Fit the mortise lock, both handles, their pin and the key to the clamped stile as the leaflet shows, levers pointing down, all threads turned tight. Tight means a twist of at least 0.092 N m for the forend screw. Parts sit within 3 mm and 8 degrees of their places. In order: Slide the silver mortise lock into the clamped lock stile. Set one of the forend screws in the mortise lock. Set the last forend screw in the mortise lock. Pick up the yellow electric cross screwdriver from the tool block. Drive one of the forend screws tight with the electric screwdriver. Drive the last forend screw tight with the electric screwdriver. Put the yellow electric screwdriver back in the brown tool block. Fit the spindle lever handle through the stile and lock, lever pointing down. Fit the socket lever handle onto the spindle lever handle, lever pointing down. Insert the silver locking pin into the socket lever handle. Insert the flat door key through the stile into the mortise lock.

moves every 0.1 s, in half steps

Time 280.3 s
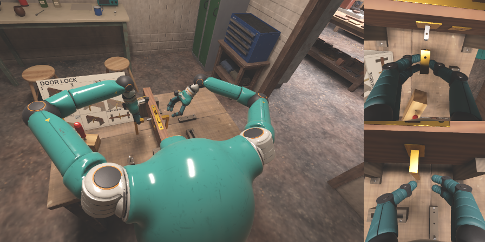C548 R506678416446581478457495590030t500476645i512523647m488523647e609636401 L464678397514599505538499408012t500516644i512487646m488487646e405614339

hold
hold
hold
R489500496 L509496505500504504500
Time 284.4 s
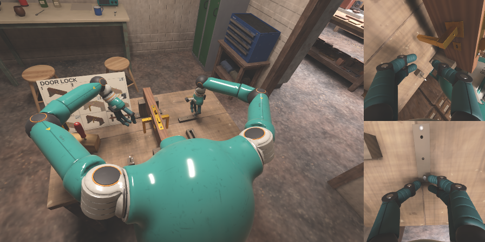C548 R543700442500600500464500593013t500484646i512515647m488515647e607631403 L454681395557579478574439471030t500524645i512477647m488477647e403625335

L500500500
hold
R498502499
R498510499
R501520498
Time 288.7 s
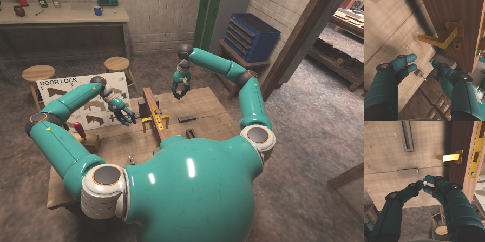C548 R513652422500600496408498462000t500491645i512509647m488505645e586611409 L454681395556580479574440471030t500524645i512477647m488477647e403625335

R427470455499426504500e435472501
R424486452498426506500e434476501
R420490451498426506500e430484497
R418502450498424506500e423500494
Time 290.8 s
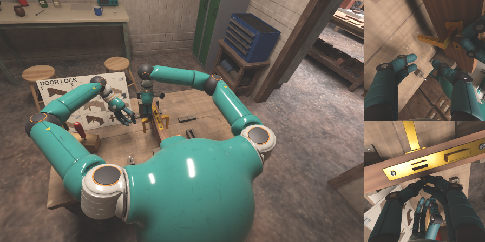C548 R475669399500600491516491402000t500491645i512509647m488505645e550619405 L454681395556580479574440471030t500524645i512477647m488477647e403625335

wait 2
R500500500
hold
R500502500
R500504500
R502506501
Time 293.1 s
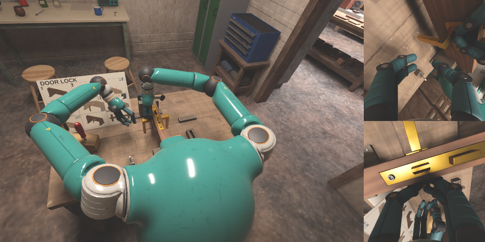C548 R476672400500600491516491402000t500491645i512509647m488505645e551621405 L454681395556580479574440471030t500524645i512477647m488477647e403625335

R500510500
R500508500
R502506501
hold
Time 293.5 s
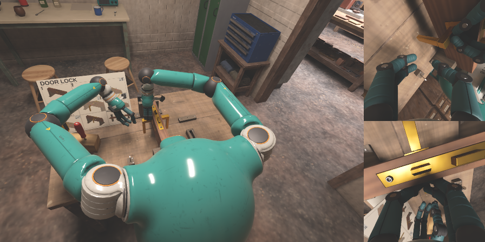C548 R476674400500600491516491402000t500491645i512509647m488505645e551622405 L454681395556580479574440471030t500524645i512477647m488477647e403625335

hold
Rt500502500i500497499
Rt500501500i500500501
Rt500499500i500502500m500502500
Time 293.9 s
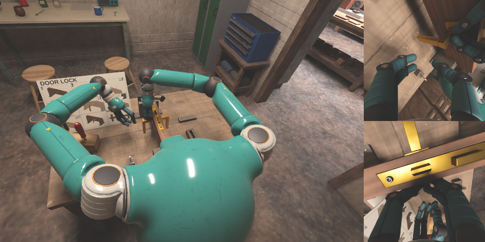C548 R476674400500600491516491402000t500490646i512509647m488505645e551622405 L454681395557580479574440471030t500524645i512477647m488477647e403625335

Rt500497499i500503500m500503500
R500502500t500496499i500504499m500505500
Rt500495500i500506500m500506501
Rt500495500m500506501
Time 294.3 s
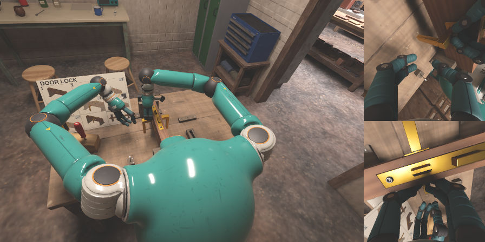C548 R476674400501600491516491402007t500486645i512512646m488509645e551622405 L454681395557580479574440471030t500524645i512477647m488477647e403625335

Rt500496500m500505501
Rt500497500i500501500
hold
Ri500499500
Rm500501500
hold
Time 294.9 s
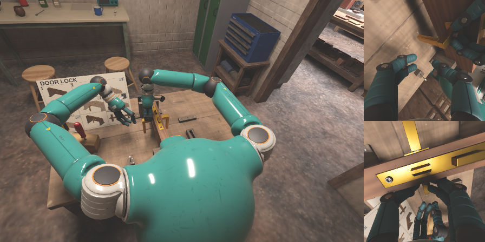C548 R476674400500600491516491402015t500482645i512515647m488514646e551622405 L454681395556580479574440471030t500524645i512477647m488477647e403625335

R500492500t500501501
R500476500
R500466500
R500464500t500502500
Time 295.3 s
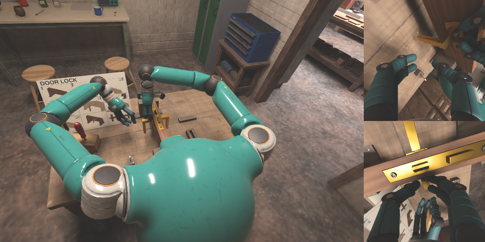C548 R476669400500600491516491402014t500483646i512515647m488514646e551620405 L454681395556580479574440471030t500524645i512477647m488477647e403625335

R500474500
R499488502
Re500490500
R500500500
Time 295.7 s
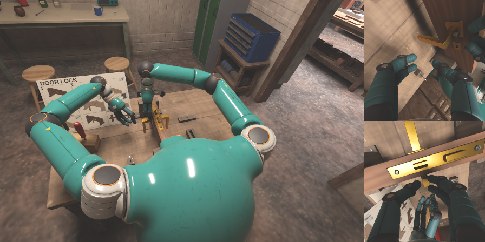C548 R476666400501600491516491402013t500485646i512515647m488514646e550617405 L454681395556580479574440471030t500524645i512477647m488477647e403625335

hold
hold
hold
R502478501t500496499i500504500m500504500
R505454504502500501500t500488500i500512500m500512501
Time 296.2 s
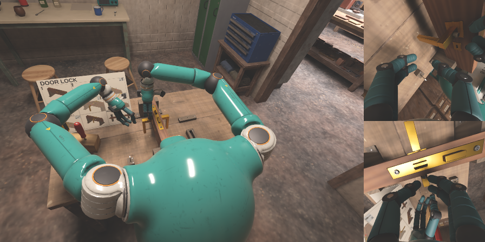C548 R476665400501600491516491402014t500484646i512515647m488515646e550616405 L454681395557580479574440471030t500524645i512477647m488477647e403625335

R521438512506500500500t500482500i500518500m500518500
R535436520511498500500 L501500498501498503500
R540444524511500500500 L504504495507490509500
R533456519510500502500 L505506487513480516500
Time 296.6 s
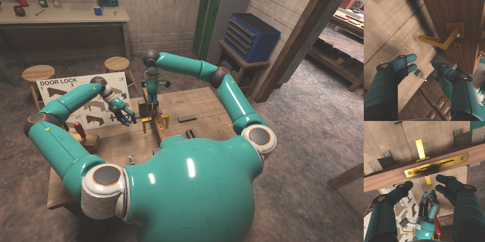C548 R482652404500600498516498401048t500467646i512532647m488532646e556609406 L455681395555582482577442472030t500524645i512477647m488477647e401624334

R518478509 L507510477521468525500
L511512472527460531500
R500500500501500498500 L512514473530456533500
L513516471532456534500
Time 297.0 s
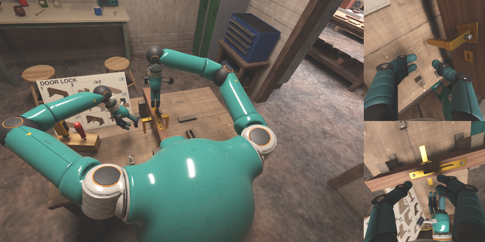C548 R484649405500600500516500401050t500466646i512533647m488533646e558607407 L456684391537592511593465487030t500524645i512477647m488477647e394617322

L516514470532456534500
L515514471530454535500
L514514475530454535500
R499500502 L512514479530458533500
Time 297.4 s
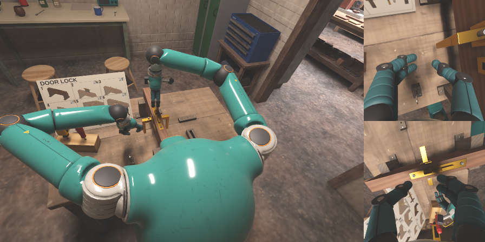C548 R484649405500600500516500401050t500466646i512533647m488533646e558607407 L459687385504592539599490513030t500524645i512477647m488477647e395614323

L510510485525466524500
L506508489519474518500
L502504494511486511500
hold
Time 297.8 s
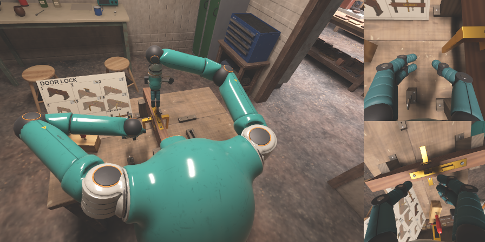C548 R484649405500600500516500401050t500466646i512533647m488533646e558607407 L460689383484585550595500531030t500524645i512477647m488477647e400621332

hold
B499500500
B491502503
B476505507
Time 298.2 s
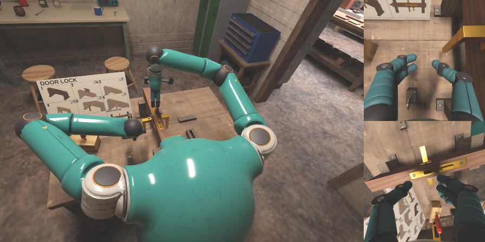C548 R484650405500600500516500401050t500466646i512533647m488533646e558607405 L460689382483585550595501531030t500524645i512477647m488477647e400621330

B461508512
B453510514
B453510514
B463508511
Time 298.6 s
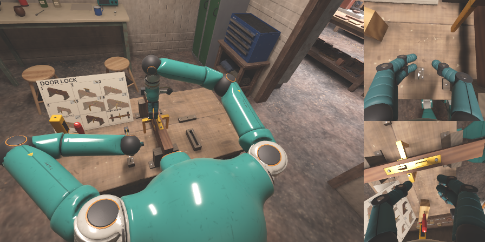C548 R484649383500600501520501402050t500466646i512533647m488533646e557607388 L460688359481584550594500535030t500524645i512477647m488477647e402621307

B478505507
hold
L499502508
hold
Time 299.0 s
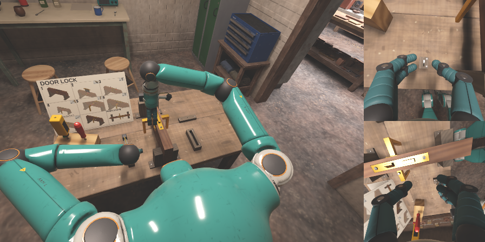C548 R483649377500600501521501402050t500466646i512533647m488533646e557607383 L460689354481585550593500536030t500524645i512477647m488477647e403621300

hold
hold
hold
hold
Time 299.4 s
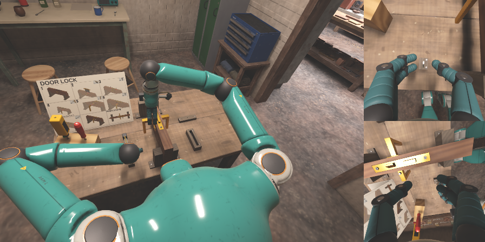C548 R483649378500600501521501402050t500466646i512533647m488533646e557607383 L460688354481585550593500536030t500524645i512477647m488477647e403621300

hold
hold
hold
L500514500
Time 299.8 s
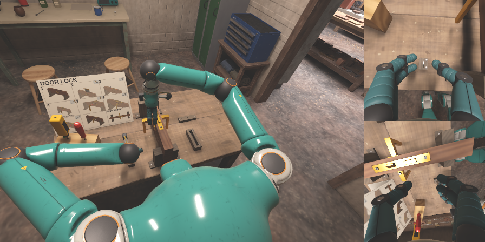C548 R483649378500600500521500402050t500466646i512533647m488533646e557607383 L460689354481585550593500536030t500524645i512477647m488477647e403621300

L497530501
L497534501501500498500
L499528502
L500524500
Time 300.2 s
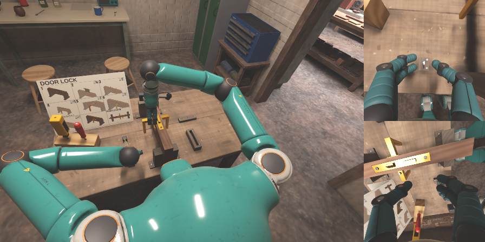C548 R483649378500600500521500402050t500466646i512533647m488533646e557607383 L459695354481585550593500536030t500524645i512477647m488477647e403625300

L500524500
L500522500
L500520500
L500512500
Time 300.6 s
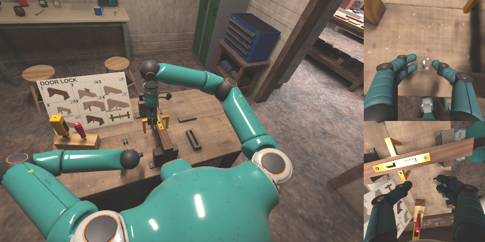C548 R483649378500600500521500402050t500466646i512533647m488533646e557607383 L460700354481585550593500536030t500524645i512477647m488477647e403629300

hold
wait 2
Lt500496500i500505500m500506500
hold
Lt500496501i500505500m500506500
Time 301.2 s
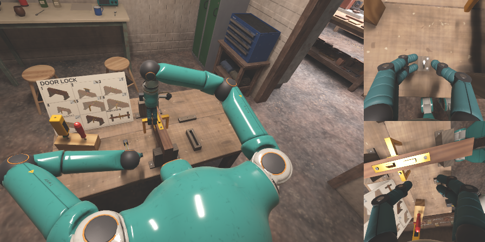C548 R483649378500600500521500402050t500466646i512533647m488533646e557607383 L460700354481585550593500536024t500521645i512480647m488481647e403629300

Lt500496501i500505500m500506500
Lt500495500i500505500m500506500
Lt500494500i500505500m500506500
Lt500494500i500505500m500506500
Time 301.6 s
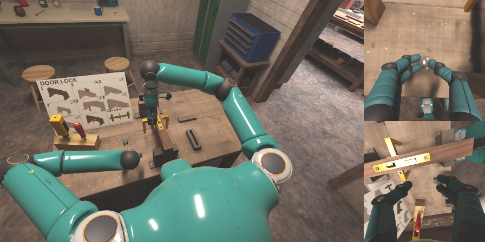C548 R483649378500600500521500402050t500466646i512533647m488533646e557607383 L460700354481585550593500536012t500516646i512485647m488487647e403629300

Lt500495500i500505500m500506500
Lt500494500i500505500m500506500
Lt500494500i500505500m500505500
Lt500494500i500505500m500502499
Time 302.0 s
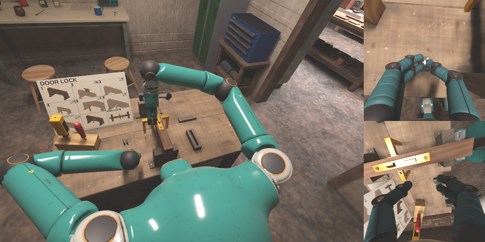C548 R483649378500600500521500402050t500466646i512533647m488533646e557607383 L459700354481585550593500536002t500510646i512490647m488492648e403629300

Lt500498499i500503500m500503499
Lt500490495i500507497m500510496
Lt500482490i500513493m500517492
Lt500476485i500518490m500521489
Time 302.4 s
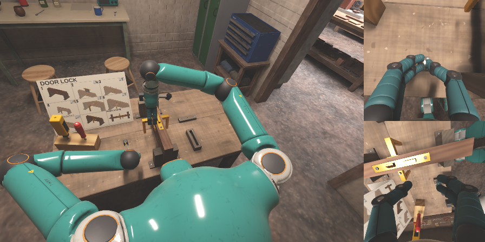C548 R483649378500600500521500402050t500466646i512533647m488533646e557607383 L459700354481585550593500536000t500508646i512493647m488493647e403629300

hold
L500494500t500477486m500521489
L502484501
L502474501498500499500t500477487
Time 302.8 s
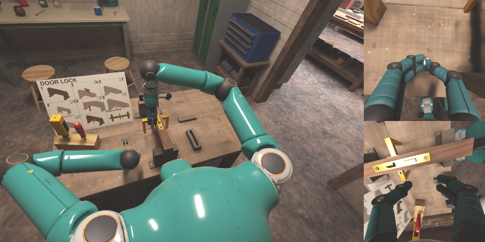C548 R483649378500600500521500402050t500466646i512533647m488533646e557607383 L459699354481585550593500536000t500507645i512493646m488494647e403628300

L499470502
L499470502
L500468500
L500472500e499474502
